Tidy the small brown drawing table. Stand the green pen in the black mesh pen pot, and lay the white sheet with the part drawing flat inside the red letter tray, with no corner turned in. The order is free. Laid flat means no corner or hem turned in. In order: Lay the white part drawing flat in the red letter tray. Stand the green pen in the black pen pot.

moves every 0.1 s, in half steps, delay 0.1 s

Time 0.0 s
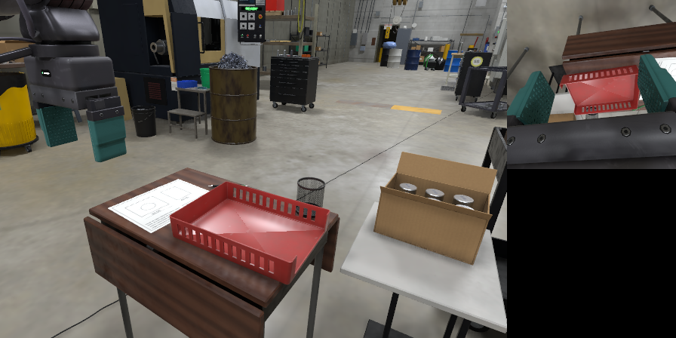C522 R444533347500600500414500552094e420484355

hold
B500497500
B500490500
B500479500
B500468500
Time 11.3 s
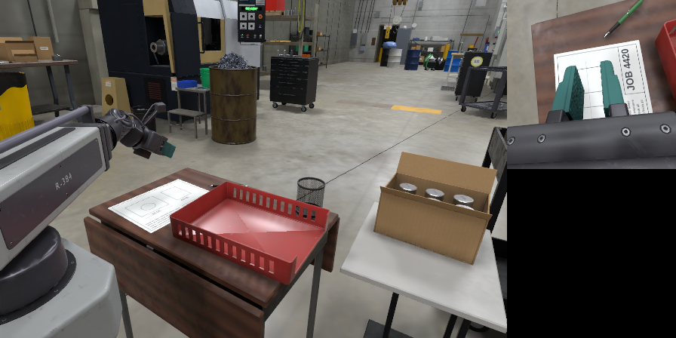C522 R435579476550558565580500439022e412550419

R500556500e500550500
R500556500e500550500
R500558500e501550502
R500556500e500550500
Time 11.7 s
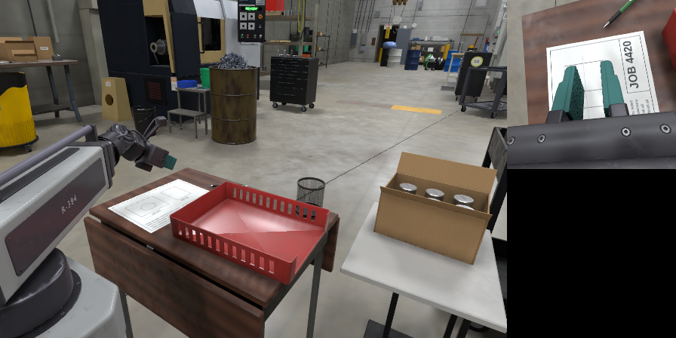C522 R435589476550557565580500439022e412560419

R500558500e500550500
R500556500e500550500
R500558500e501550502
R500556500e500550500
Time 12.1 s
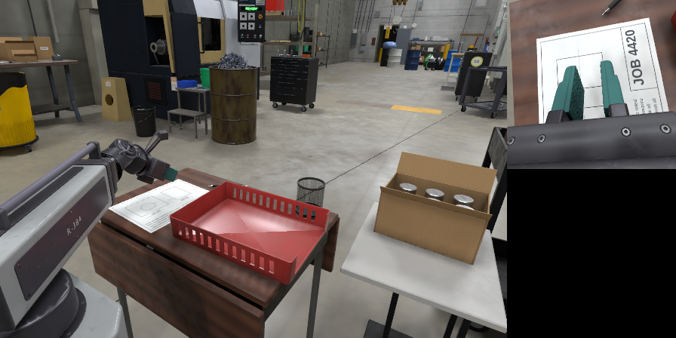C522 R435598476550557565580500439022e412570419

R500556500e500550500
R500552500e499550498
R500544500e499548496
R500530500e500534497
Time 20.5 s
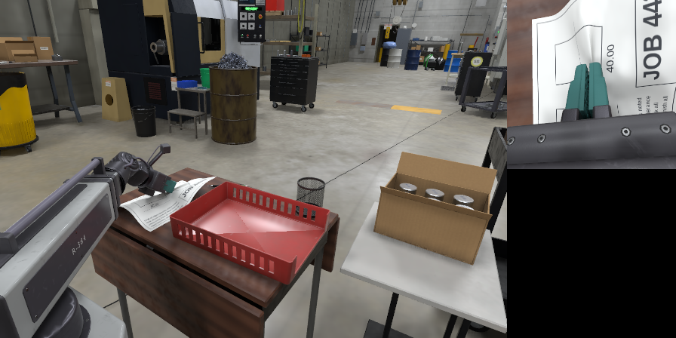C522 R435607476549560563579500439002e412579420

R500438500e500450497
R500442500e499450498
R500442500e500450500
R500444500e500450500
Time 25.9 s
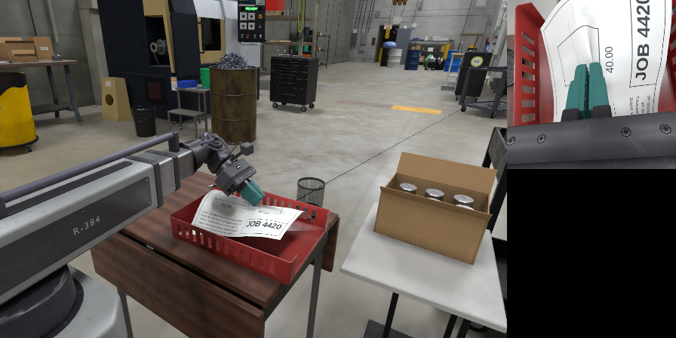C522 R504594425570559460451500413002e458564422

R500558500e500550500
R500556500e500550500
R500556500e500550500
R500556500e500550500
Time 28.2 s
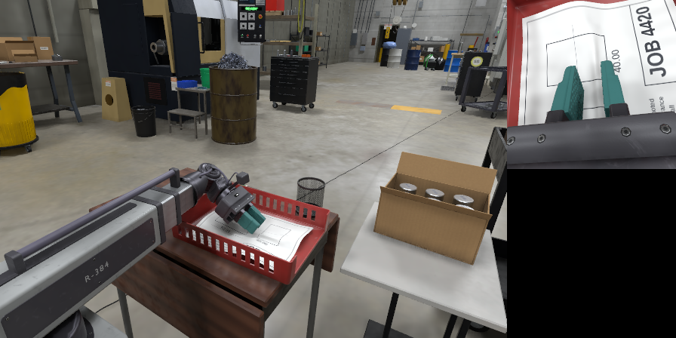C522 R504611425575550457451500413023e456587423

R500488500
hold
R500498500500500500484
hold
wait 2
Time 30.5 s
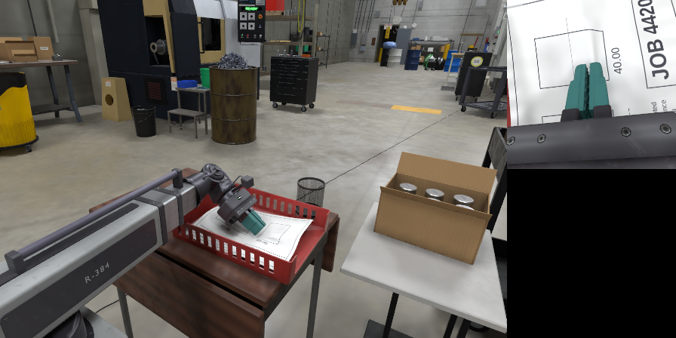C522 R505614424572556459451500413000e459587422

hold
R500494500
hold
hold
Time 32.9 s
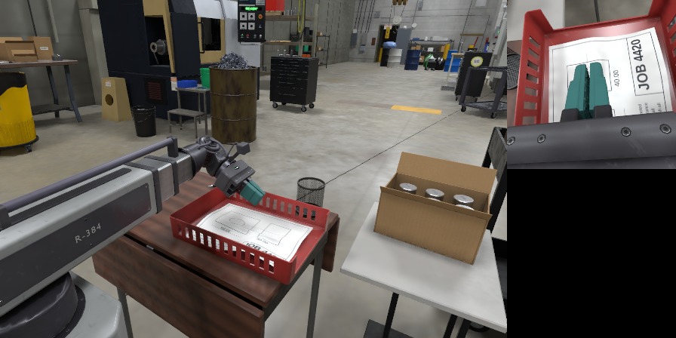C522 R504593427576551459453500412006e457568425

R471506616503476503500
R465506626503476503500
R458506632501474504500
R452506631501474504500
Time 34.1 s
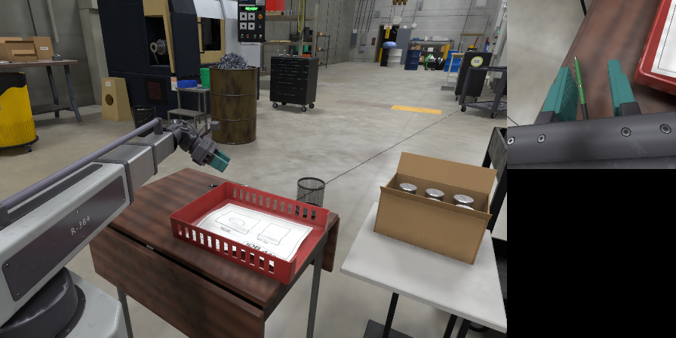C522 R476596493582557495495500400036e433568470

R483502524
hold
hold
hold
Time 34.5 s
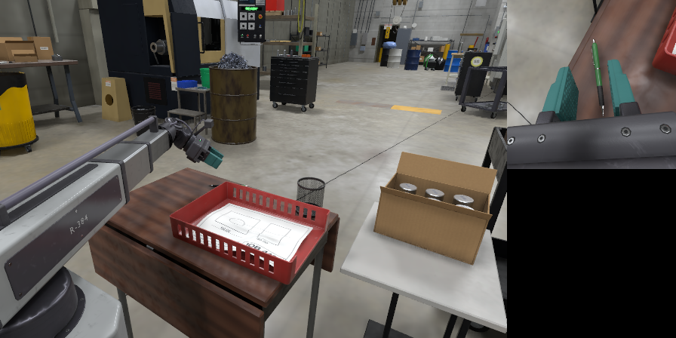C522 R472596499582557500500500400036e429568474

R500504500
R500516500e500516500
R500534500e500532500
R500552500e503546500
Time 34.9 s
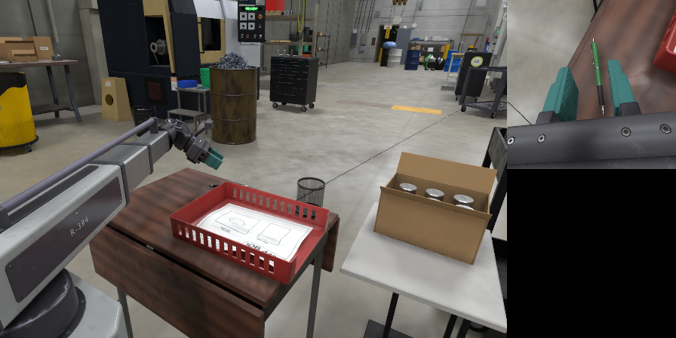C522 R472598499582557500500500400036e429569474

R500562500e504550499
R500564500e504550499
R500560500e503550500
R500554500e500550500
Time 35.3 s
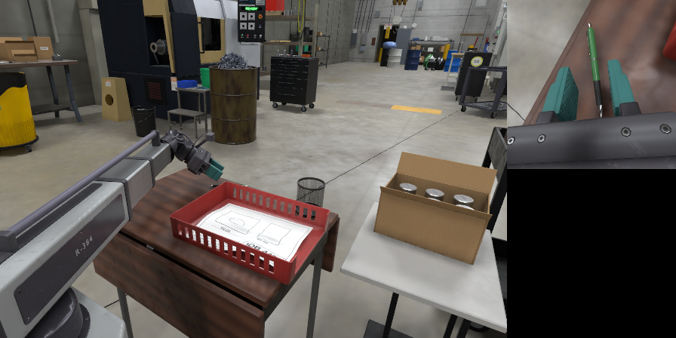C522 R472608499581559500500500400036e430578474

R500542500e497548500
R500526500
hold
hold
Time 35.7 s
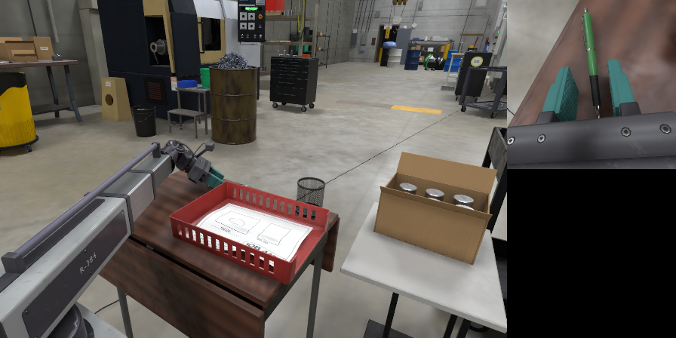C522 R472615499582557500500500400036e429587474

hold
hold
R500500500500500500464
hold
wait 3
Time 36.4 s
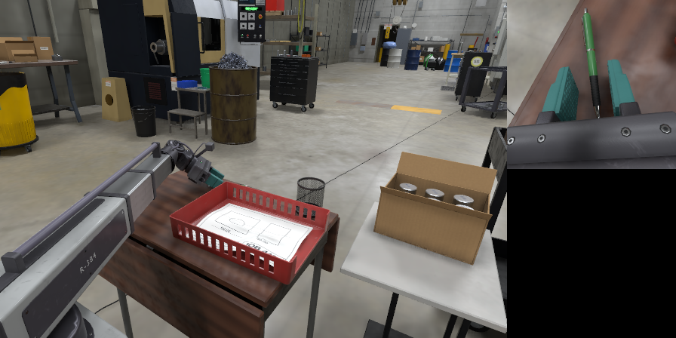C522 R472615499582557500500500400036e429587474

hold
hold
hold
hold
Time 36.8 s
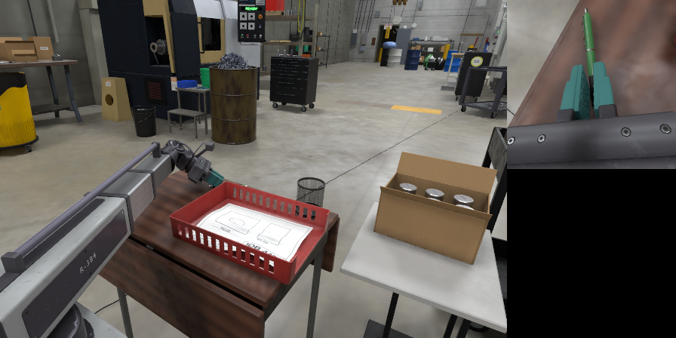C522 R472615499582557500500500400009e429587474

hold
R500498500
R500492500e500492500
R500482500e500482500
R500470500e500470500
R500462500e500462500
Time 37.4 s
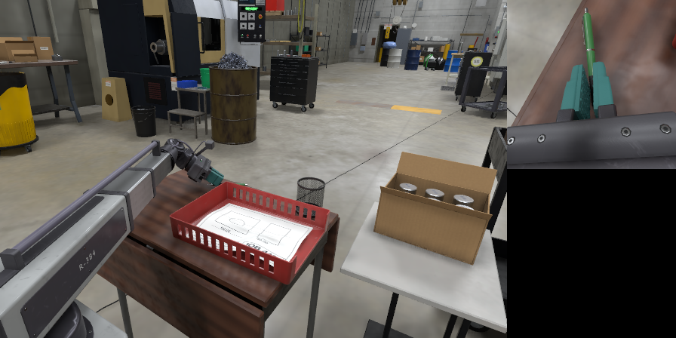C522 R472613499582557500500500400009e429586474

R500452500e498456501
R500442500e497450500
R500438500e496450501
R500440500e497450500
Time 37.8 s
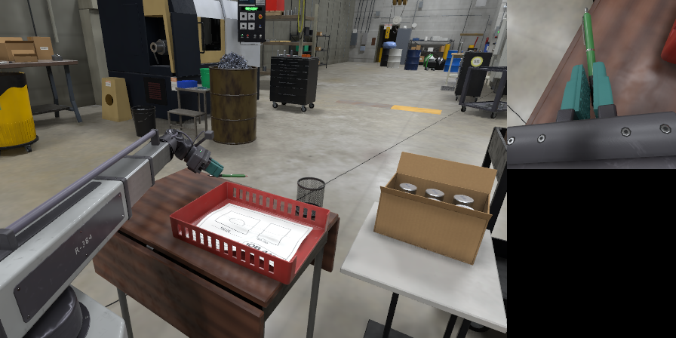C522 R472604499583556500500500400009e429578474

R500440500e497450500
R500444500e500450500
R500442500e498450501
R500442500e500450500
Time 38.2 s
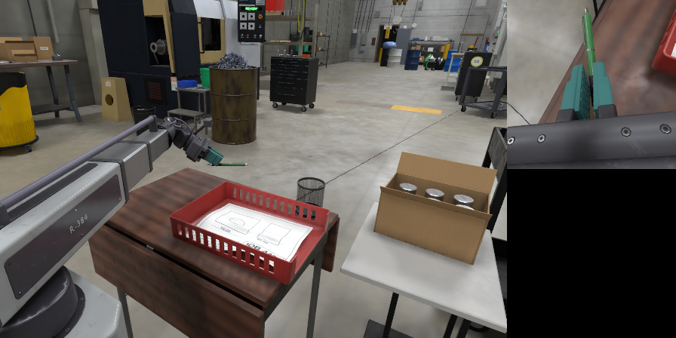C522 R472594499583556500500500400009e429568474

R500442500e500450500
R500442500e500450500
R500444500e500450500
R500444500e500450500
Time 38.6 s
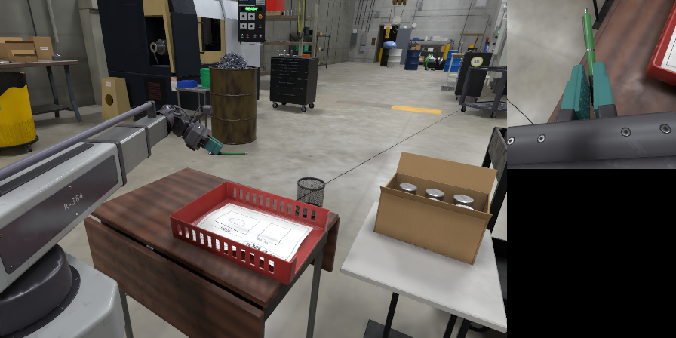C522 R472585499583556500500500400009e429558474

R500444500e500450500
R500444500e500450500
R500442500e500450500
R500440500e500450500
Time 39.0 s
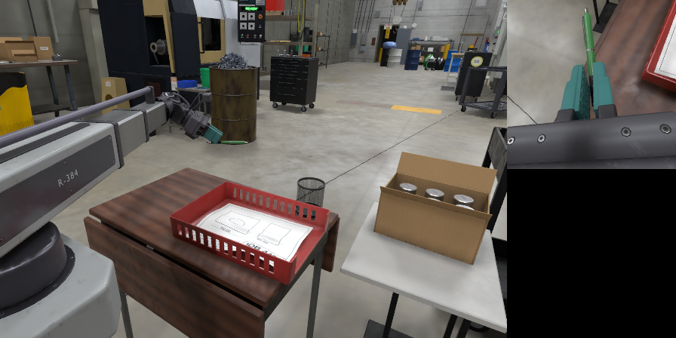C522 R472575499583556500500500400009e429548474

R500442500e500450500
R500444500e500450500
R500444500e500450500
R500442500e500450500
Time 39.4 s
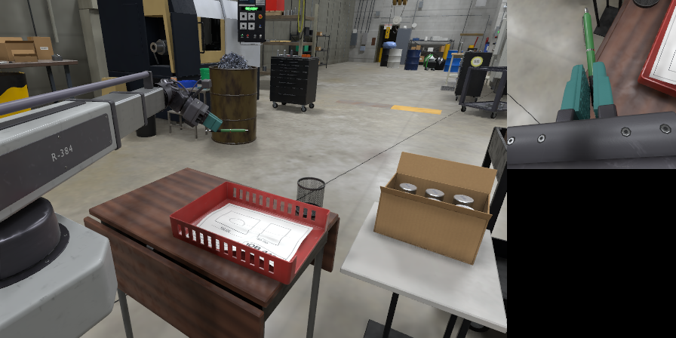C522 R472563499583556500500500400009e429538474

R500444500e500450500
R500448500e500450500
R500458500e503452500
R500468500e503464500
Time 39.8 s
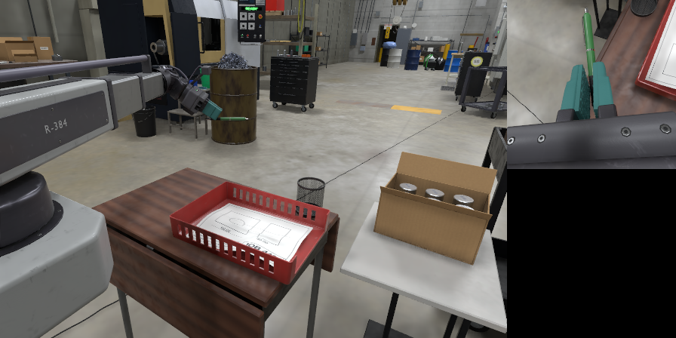C522 R472554499583556500500500400009e429528474

R500480500e503478500
hold
hold
hold
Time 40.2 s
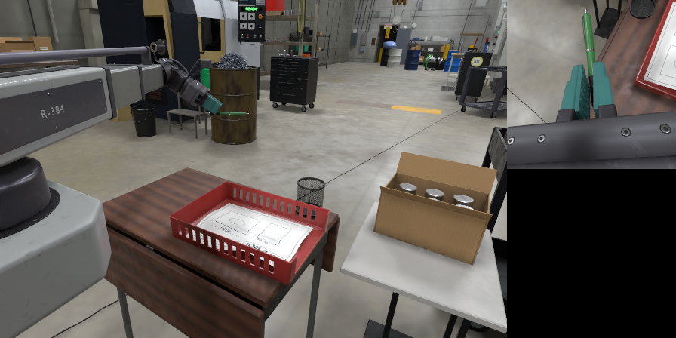C522 R472550499582557500500500400009e429522474

R510506497504504505500
R524512491509508508500
R549524484519518518500
R570536475529528526500
R590546465539540535500
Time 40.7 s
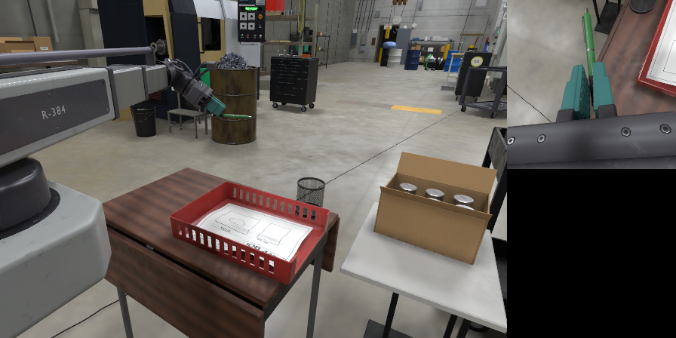C522 R476552498579561499494506400009e434522473

R603550458547548542500
R606548453551554544500
R602542451552556542500
R598536449551560541500
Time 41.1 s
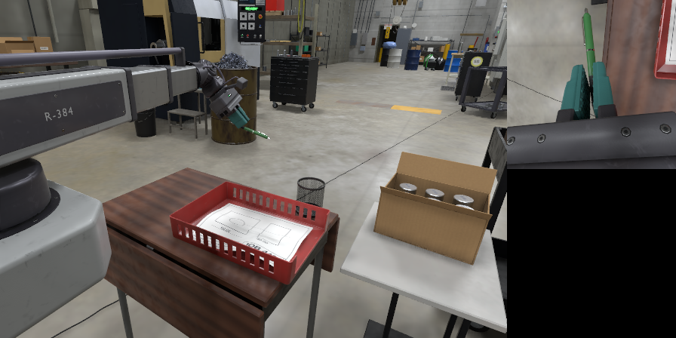C522 R495561490560580499461528412009e457522467

R593528450550560539500
R589522451549560538500
R589516451549562538500
R588510449549564538500
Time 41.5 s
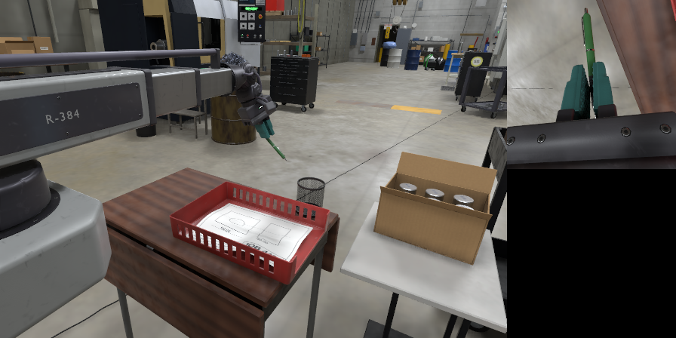C522 R513567481539592509424537447009e482522455

R587502448547564536500
R584496445546564535500
R584492445545562533500
R575488450540556530500
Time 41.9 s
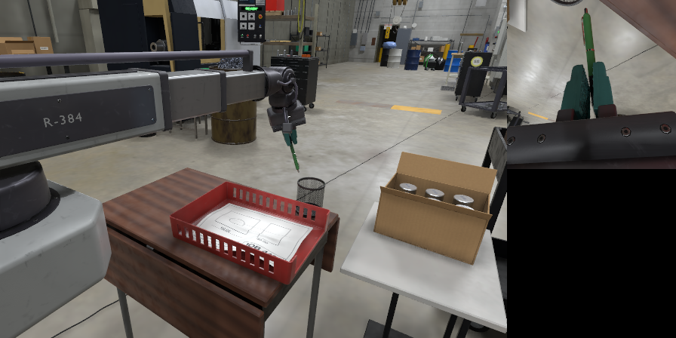C522 R530568471523594526403524497009e502522439

R564486456536548525500
R545488466525534518500
R529492479517520512500
R515496490508510507500
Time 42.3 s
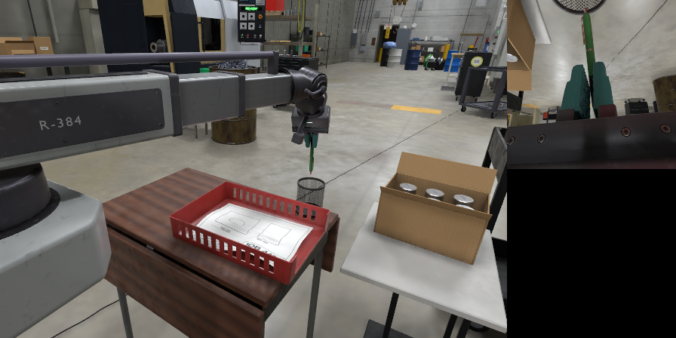C522 R542566462517589542405504532009e515522425

hold
hold
hold
hold
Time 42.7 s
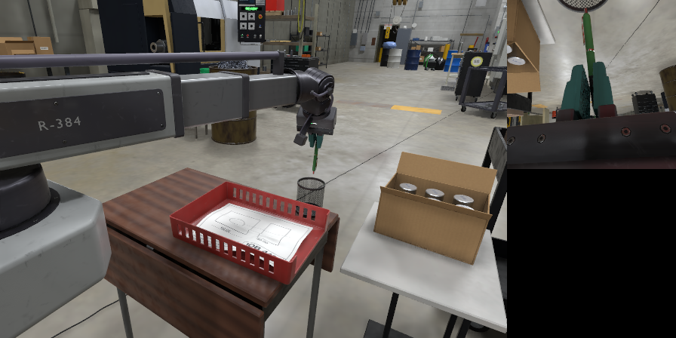C522 R544565461517588544407500536009e517522423

hold
R498500501
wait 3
R500504500
R500514500e497514500
R500530500e497530500
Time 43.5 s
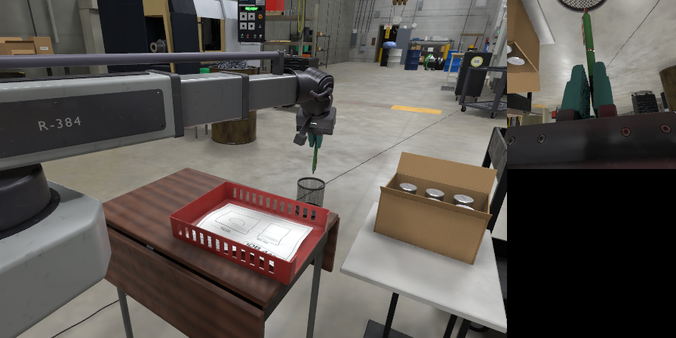C522 R544566461517588544407500536009e517523423

R500546500e498542501
R500560500e501550504
R500564500e501552504
R500562500e501550504
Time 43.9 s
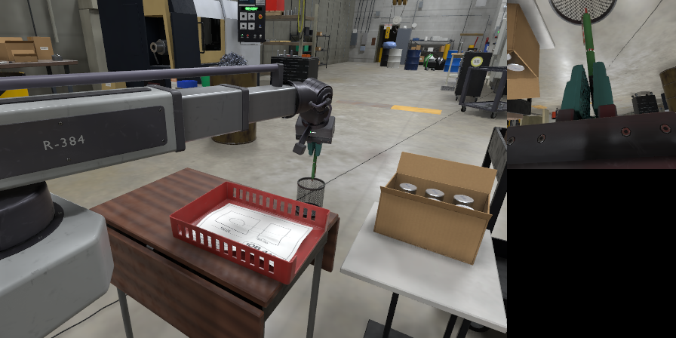C522 R544573461517588544407500536009e517530423

R499560498e498550501
R499562498e498550501
R500562500e500550503
R500560500e500550503
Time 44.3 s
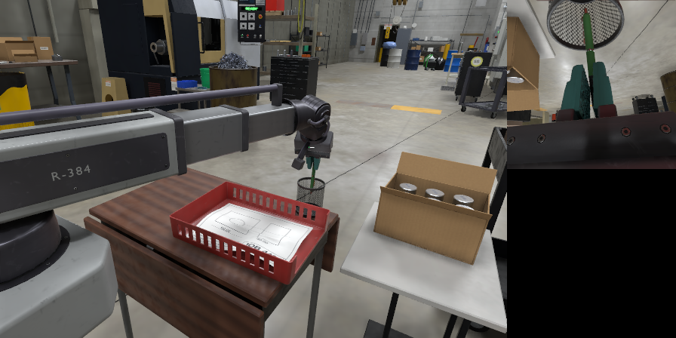C522 R544583461516589543407500536009e517540424

R500556500e499550498
R500544500e496548495
R500528500e497530497
R500510500
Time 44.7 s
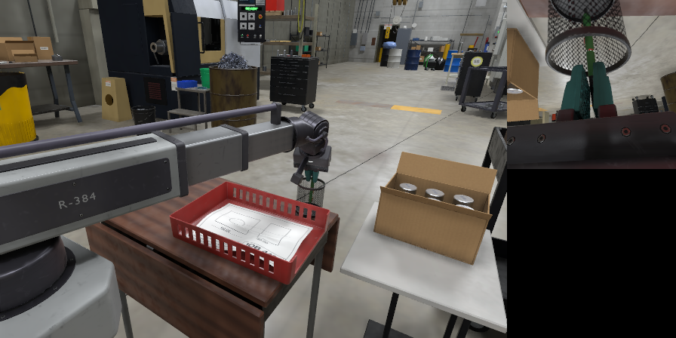C522 R544593461517589543407500536009e517550423

hold
hold
hold
R500500500500500500516
hold
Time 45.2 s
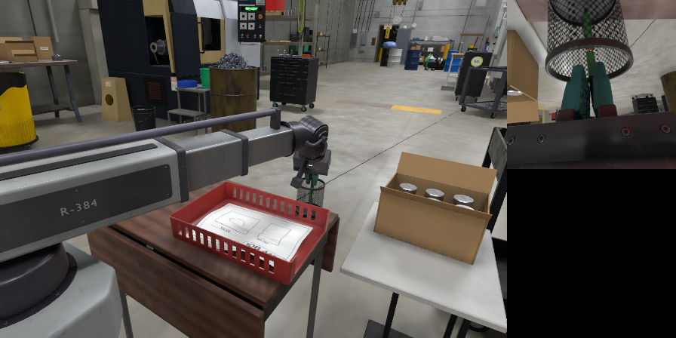C522 R544594461517588544407500536009e517551423

hold
hold
hold
hold
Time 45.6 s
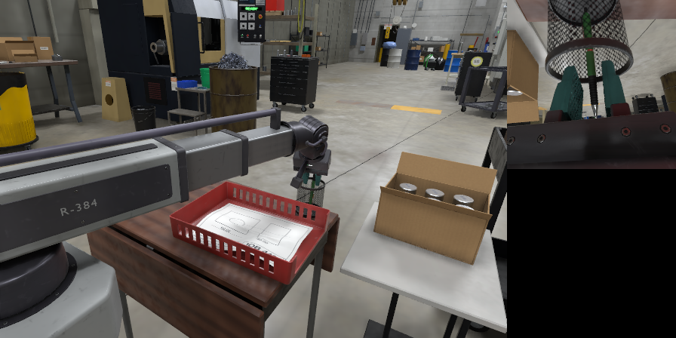C522 R544594461517588544407500536025e517551423

hold
R500496500
R500482500e498482501
R500464500e500466500
R500448500e499452498
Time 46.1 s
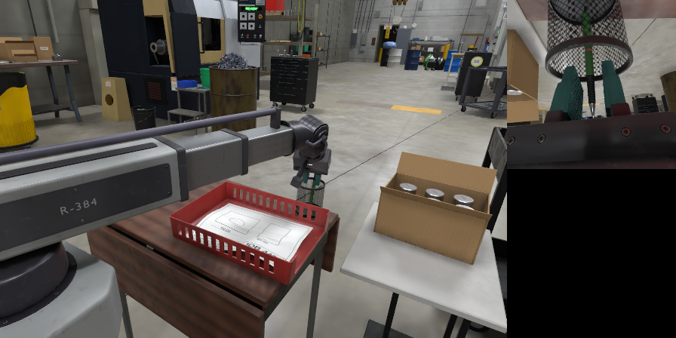C522 R544593461517588544407500536025e517550423

R500440500e497450497
R500438500e496450495
R500440500e497450497
R500450500e500450503
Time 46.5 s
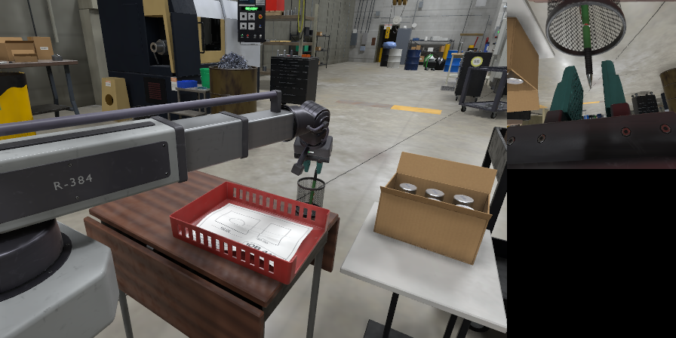C522 R544583461517588545407500536025e516540423

R500468500e501464504
hold
hold
R486502489500500500540
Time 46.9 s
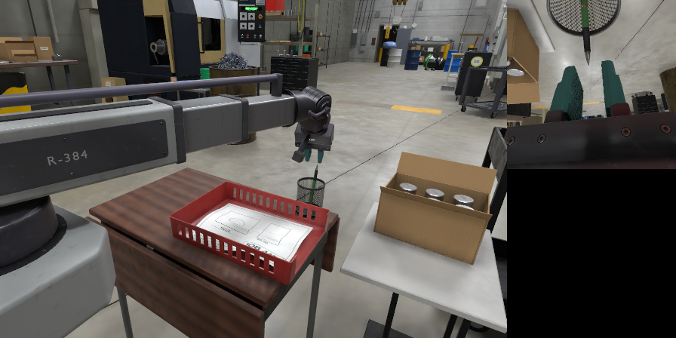C522 R544576461517588544407500536025e517533423

R469500474500500500540
R449500456500500500540
R439500447500500500540
R432500442500500500539
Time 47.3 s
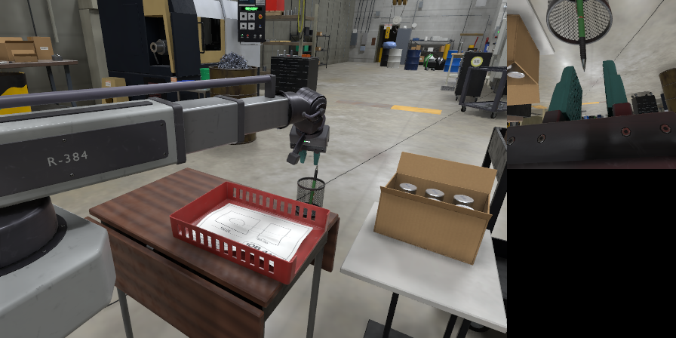C522 R539577457517588544407500536031e512534419

R432500442
R441500450
R456500461
R475500479
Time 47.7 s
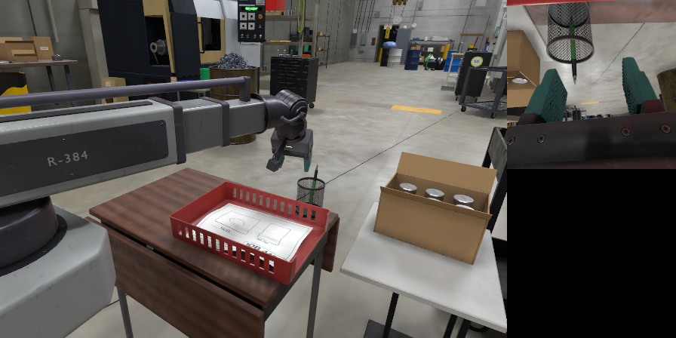C522 R526577446517588544407500536067e499534408

hold
hold
hold
hold
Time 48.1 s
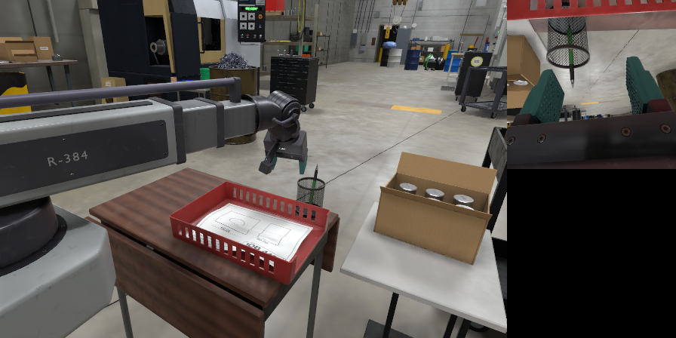C522 R523577443517588544407500536070e496534405

hold
hold
hold
hold
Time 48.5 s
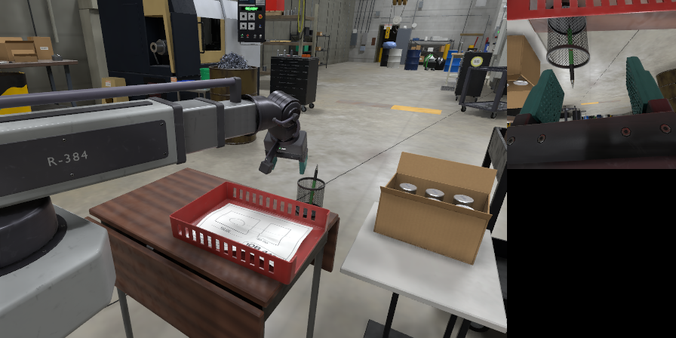C522 R523577443517588544407500536070e496534405

hold
hold
hold
hold
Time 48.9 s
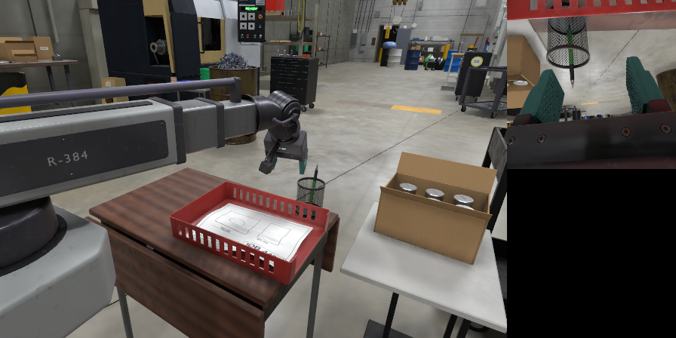C522 R523577443517588544407500536070e496534405

done
